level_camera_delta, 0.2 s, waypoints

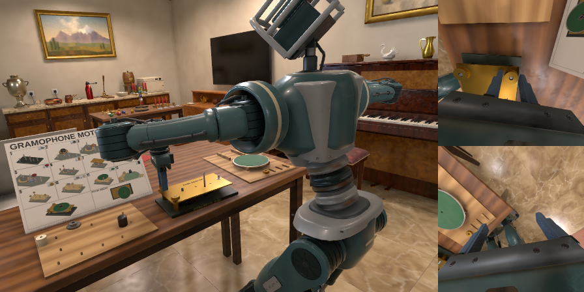R 391 297 1227, 0 100 -1, 100 0 7, 101. L -224 401 918, 0 100 0, -41 0 91, 33. Base. Camera 1272, -2 28 96, 100 6 0

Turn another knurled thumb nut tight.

R500499500 L500500500500440500500 B500500500
